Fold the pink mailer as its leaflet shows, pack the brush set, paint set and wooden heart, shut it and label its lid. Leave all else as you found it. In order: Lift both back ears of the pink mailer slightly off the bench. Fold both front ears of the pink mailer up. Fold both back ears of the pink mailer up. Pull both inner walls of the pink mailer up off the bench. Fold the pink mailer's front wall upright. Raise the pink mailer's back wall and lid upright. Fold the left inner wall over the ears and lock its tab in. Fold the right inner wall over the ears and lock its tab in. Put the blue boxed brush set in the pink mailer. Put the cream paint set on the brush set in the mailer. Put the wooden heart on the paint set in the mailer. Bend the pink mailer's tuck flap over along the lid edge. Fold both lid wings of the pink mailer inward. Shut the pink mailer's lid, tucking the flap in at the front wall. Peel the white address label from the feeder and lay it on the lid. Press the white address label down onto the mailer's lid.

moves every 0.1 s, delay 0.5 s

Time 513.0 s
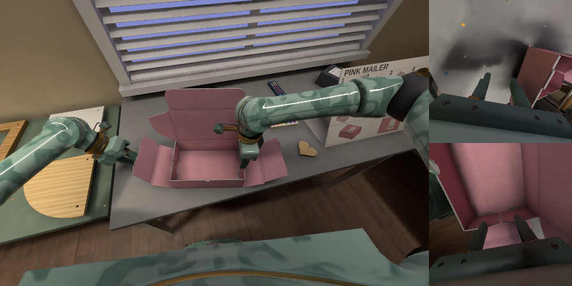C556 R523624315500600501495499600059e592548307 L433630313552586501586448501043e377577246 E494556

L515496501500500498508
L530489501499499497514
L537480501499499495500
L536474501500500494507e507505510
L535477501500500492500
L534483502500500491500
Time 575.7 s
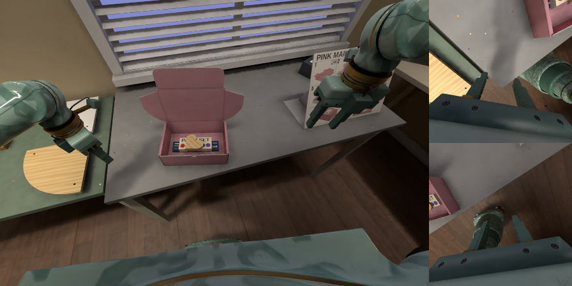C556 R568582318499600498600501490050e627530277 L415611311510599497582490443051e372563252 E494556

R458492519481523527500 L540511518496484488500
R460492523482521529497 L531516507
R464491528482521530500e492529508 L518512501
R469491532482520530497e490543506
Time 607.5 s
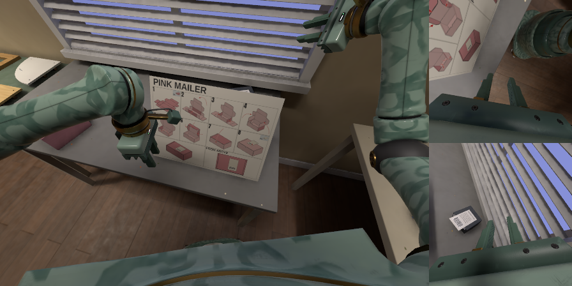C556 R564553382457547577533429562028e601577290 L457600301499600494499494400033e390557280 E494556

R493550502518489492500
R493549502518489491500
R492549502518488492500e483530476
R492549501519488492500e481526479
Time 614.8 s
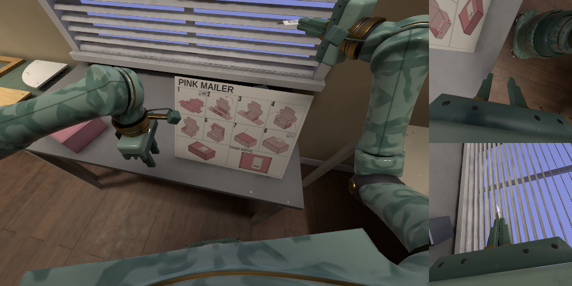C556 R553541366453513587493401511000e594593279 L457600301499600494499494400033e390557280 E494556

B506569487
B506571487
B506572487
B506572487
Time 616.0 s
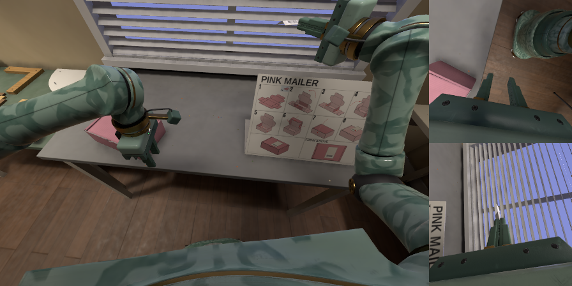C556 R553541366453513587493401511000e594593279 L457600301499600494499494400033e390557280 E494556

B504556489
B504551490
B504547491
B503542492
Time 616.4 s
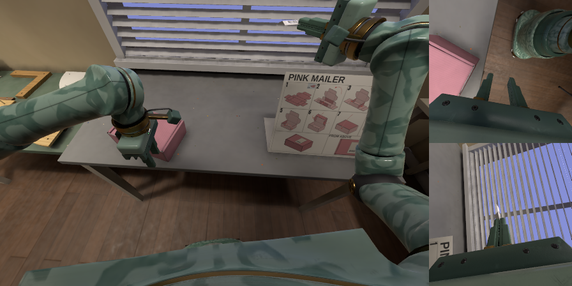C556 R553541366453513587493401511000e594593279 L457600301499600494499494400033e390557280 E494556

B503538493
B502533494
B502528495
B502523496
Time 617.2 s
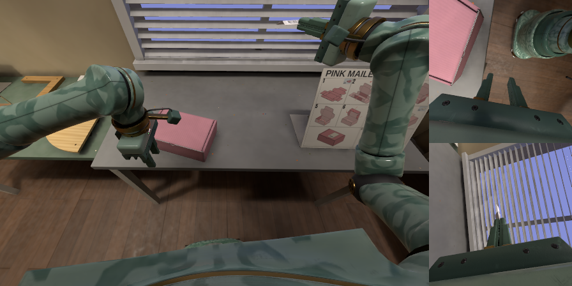C556 R553541366453513587493401511000e595593279 L457600301499600494499494400033e391557280 E494556

hold
hold
hold
hold
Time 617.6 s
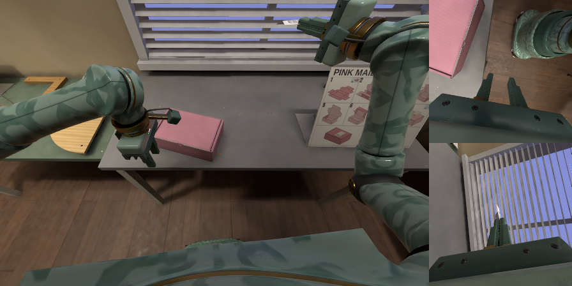C556 R553541366453513587493401511000e595593279 L457600301499600494499494400033e391557280 E494556

hold
R479515496500501500500 L499502520503502496495
R458530492500503500500e464526488 L498505540505504493489
R447537491500503500500e452532483 L496507550506505491500
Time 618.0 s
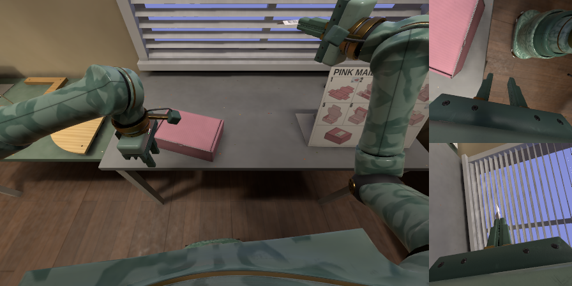C556 R553541366453513587493401511000e594593279 L457600301499600494499494400033e390557280 E494556

R448537490500503500500e451529479 L496507551506505491495
R449538488500503500500e452526474 L497507550507505491500
R450537487500504500500e453522469 L497506550508505491494
R450538486500504500500e456518465 L496506551508504491500
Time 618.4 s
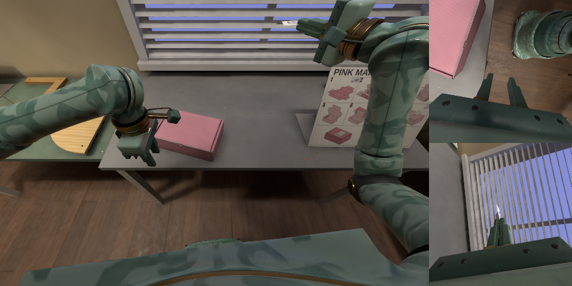C556 R550543366454513588493401511000e592594278 L457600305501600495498495400028e390559280 E494556

R452538484500503500500e459514462 L497506551507504491497
R453540481500503500500 L498506551507505491500
R458536481500503500500 L498505546507505492500
R473523487e495503484 L498503529505503495500
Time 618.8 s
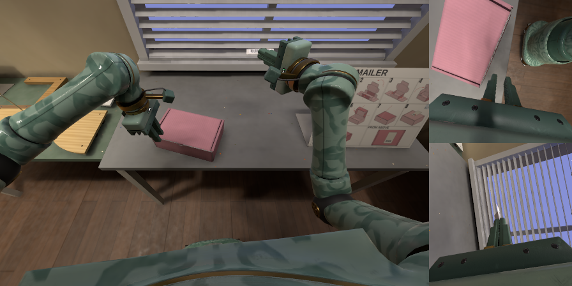C556 R529559361458512590494401511000e572607269 L456603325514599502490503401017e394567279 E494556

Re524500509 L499501512
R501501500e539497524
Re540494527
R501500500500500499500e538491528
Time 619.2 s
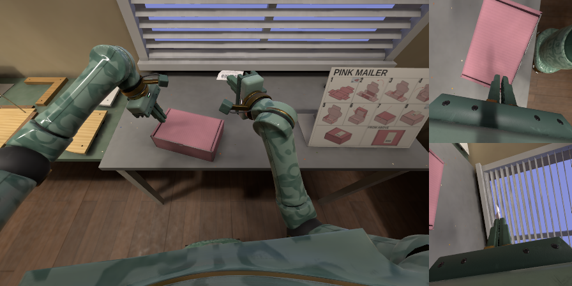C556 R509575355462512592495401511000e555613254 L454606346527596509485513402005e403573282 E494556

R494507496500501499500e523493517 L499500509502501498495
R477522487500502500500e495502494 L499502528504502494500
R462535478500503500500e473509474 L498503534505503493500
R456540474500503500500 L498503521
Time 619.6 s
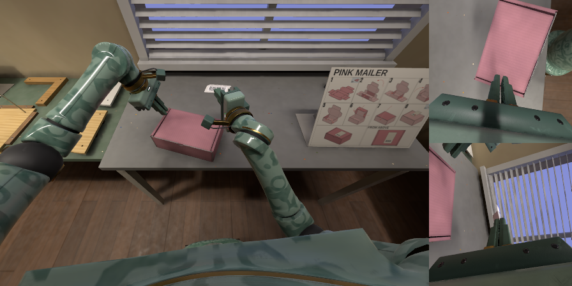C556 R501581351464512592496401511000e559613253 L454607354531594511482518403005e407573284 E494556

R458539473500503500500
R461537474500503500500
R469529479 L501499499
R481517488500501500500
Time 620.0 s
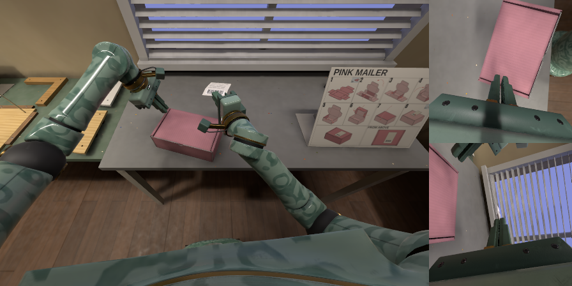C556 R497585349465512593496401511000e567611259 L453607359535593513482521404005e409573286 E494556

R492508495
hold
hold
hold
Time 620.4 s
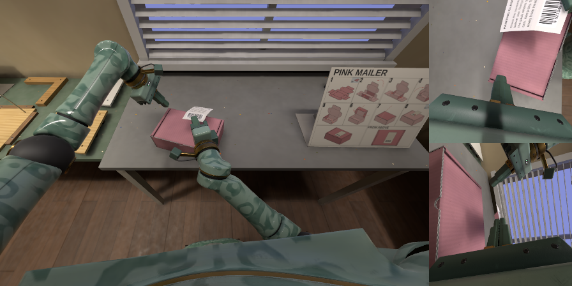C556 R480601339469512594496401511000e553614245 L453608364538591515481524405000e413572288 E494556

hold
hold
R501499500
hold
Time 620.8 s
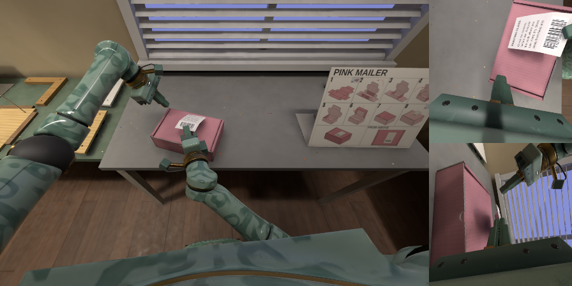C556 R475606335470512595497401511000e548614242 L453608364538591515481524405000e413572288 E494556

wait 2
R500508500 L517501495
R500516500 L534502491
R501520500501500500500 L544503489
R501519500 L543502490
R500516500 L542503489
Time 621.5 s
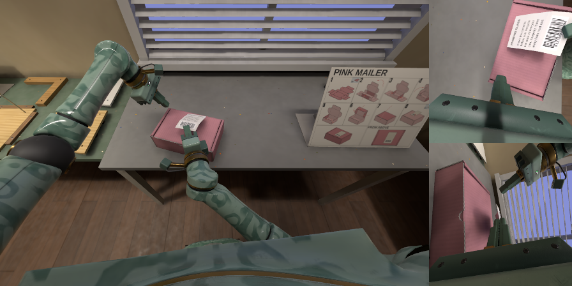C556 R475606336470512595496401511000e549614242 L453608364538591515481524405000e413572288 E494556

R500513500 L540505489
R500509500 L532516491
R500506500 L522526494
L511526497
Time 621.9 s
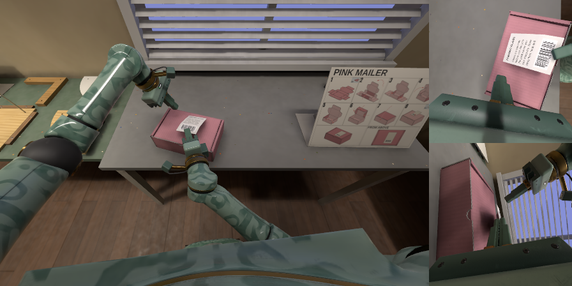C556 R475611336470511595496401511000e549614242 L465609362538591515481524405000e416574288 E494556

L503519499
L500510500
R500499499500500500510
R500500499500500500508
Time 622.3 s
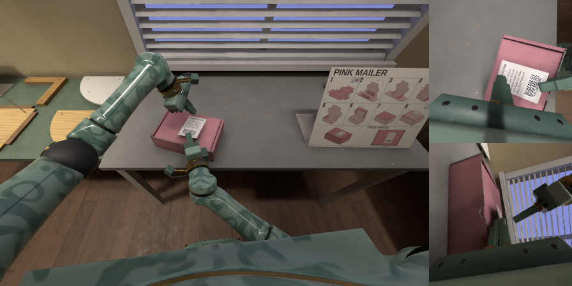C556 R475617336470511595497401510000e550614242 L481613358538591516481524405000e424577288 E494556

hold
hold
R501500497
R504499487
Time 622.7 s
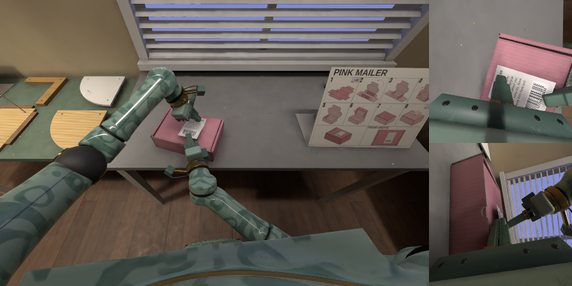C556 R475618336470511595496401510000e550614242 L484621357538591515481524405000e426580287 E494556

R510496477e514503484
R522489476500498500500 L500496500
R532482481500495500522 L499492497
R538480485500491500500 L495491483
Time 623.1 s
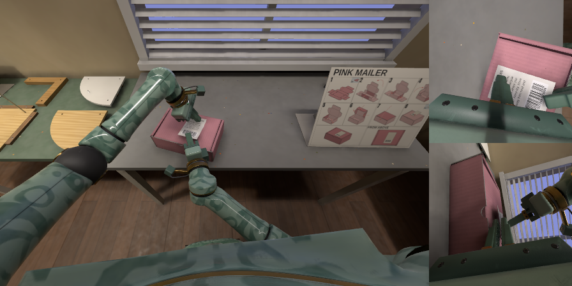C556 R475618336470511595497401510006e550614242 L484621357538591515481524405000e426581287 E494556

R540480486500487500540 L491497470
R540480487500485499527 L492505476
R538480489501486499500 L497509490
R524487493501491500500 L500507499
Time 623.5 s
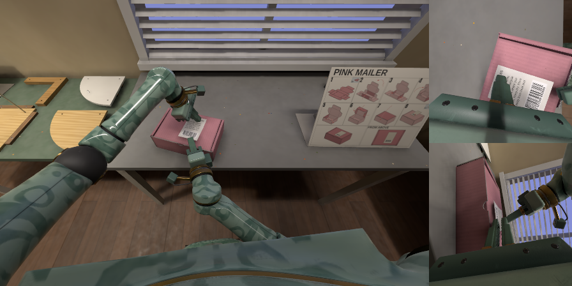C556 R480615329469511594496401510007e556615237 L484620357538591515481524405000e426580287 E494556

R509495497 L500502500
L499495499
R500499500500500500500 L499491497
L495492482
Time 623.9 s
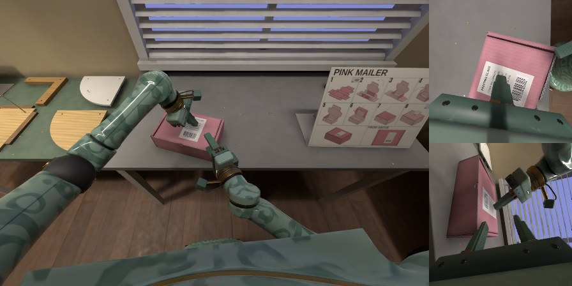C556 R496608323454512588494401510056e582612237 L481619349538591516481525405000e419584282 E494556

L490497467e479511481
L491505473
L496509489
L500508499
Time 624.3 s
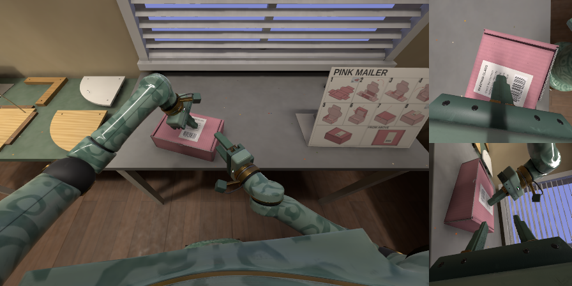C556 R502604321447512584493401509056e593608239 L481620348538591515481524405000e419584282 E494556

hold
hold
L500500499
hold
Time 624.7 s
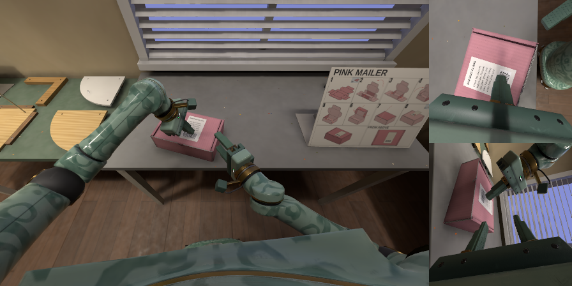C556 R502604321447512584493401509056e593608239 L478619339538591516481525405000e413588277 E494556

R504497499 L499489499500500500514
R512493496 L497470499
R518489494 L488460499500500500514
R520488494 L474464499
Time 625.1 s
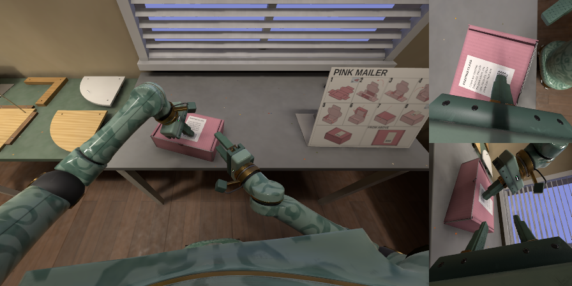C556 R502604321447512584493401509056e593608239 L478621339538591516481524405000e413588276 E494556

R520488494 L461473498500500500514
R520488494e523486498 L455479497
R519488494 L455483497499500500513
R518489495 L458485498
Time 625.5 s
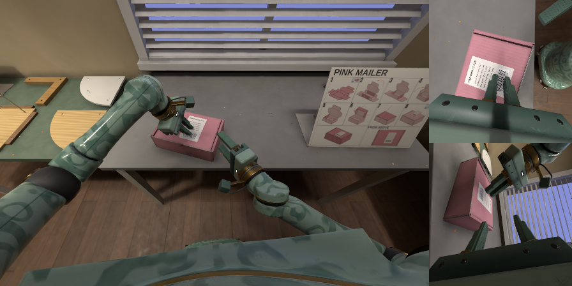C556 R505603320447512584493401509056e595607238 L477613339538591516481525405027e411586277 E494556

R514491496 L467489498
R509494497 L480493498e491497493
L491497499
hold
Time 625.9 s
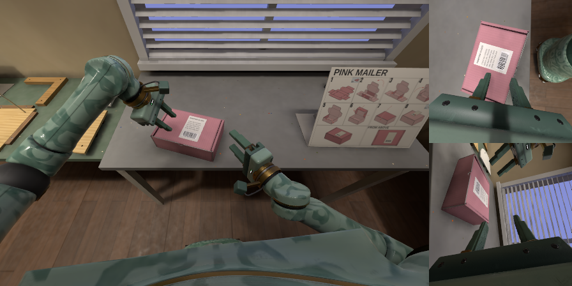C556 R513598318447512584493401509056e604601237 L461603338538591516481525405054e400578276 E494556

R500500500
hold
hold
hold
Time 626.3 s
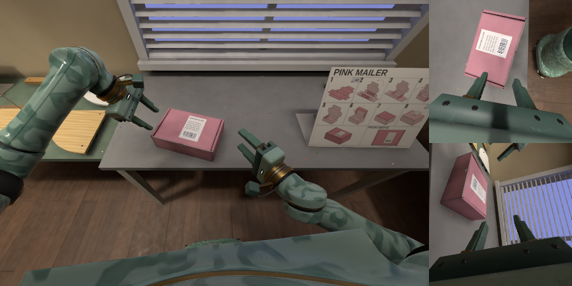C556 R518595316447512584493401510056e611597236 L449599337538591515481524405055e392575272 E494556

hold
hold
hold
hold
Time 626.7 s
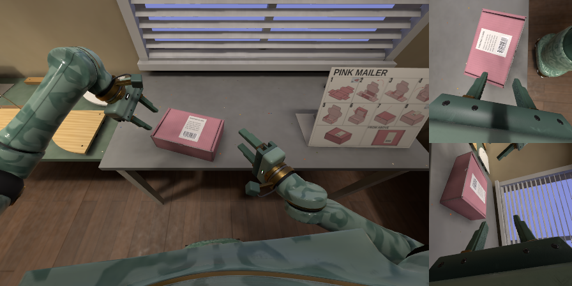C556 R518595316447512584493401509056e611597235 L449599337538591515481524405055e392575272 E494556

hold
hold
hold
hold
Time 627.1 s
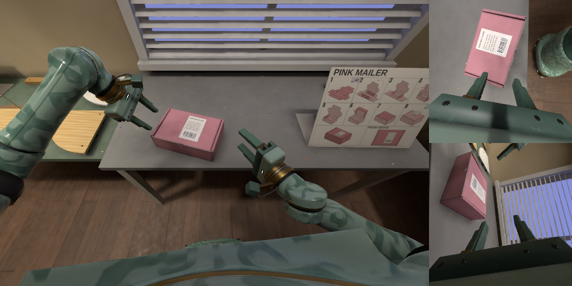C556 R518595316447512584493401509056e611597235 L449599337538591515481524405055e392575272 E494556

done
